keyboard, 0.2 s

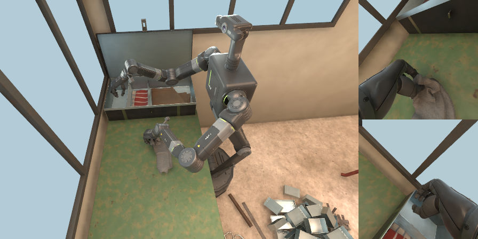R -396 869 935, -7 100 -2, -95 -7 -30, 17, tips 15 31 124, 21 63 125, 4 63 125, -13 63 122, -27 65 110. L -185 1085 724, 2 100 0, 91 -2 -42, 5, tips 17 -32 125, 21 -53 126, 9 -52 127, -13 -48 122, -28 -49 109. Base. Camera 1933, 0 77 64, 100 0 0

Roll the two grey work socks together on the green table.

R> x1 L> d4 r7 s3 i3 e2 j5 x5
